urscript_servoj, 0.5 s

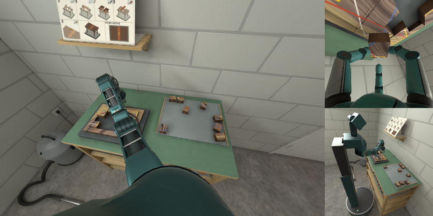R joints -43 58 59 -19 -105 -62, 558 447 142, 20 55 -81, -31 82 47, 52, tips 0 -31 152, 29 17 153, -33 19 153. Torso joints 640. Base. Camera 107 16 682, 64 13 -76, 20 -98 0
servoj([-0.7470, 1.0185, 1.0251, -0.3403, -1.8309, -1.0904])
rq_move(166)
set_thumb([0.000, -0.031, 0.152])
set_index([0.029, 0.017, 0.153])
set_middle([-0.033, 0.019, 0.153])
set_torso([0.640])
set_base([0.000, 0.000, 0.0000])

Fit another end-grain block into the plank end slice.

servoj([-0.9079, 0.9995, 1.0424, -0.4569, -1.6865, -1.6735])
rq_move(191)
set_thumb([0.000, -0.022, 0.149])
set_index([0.017, 0.010, 0.149])
set_base([0.000, 0.000, 0.0002])
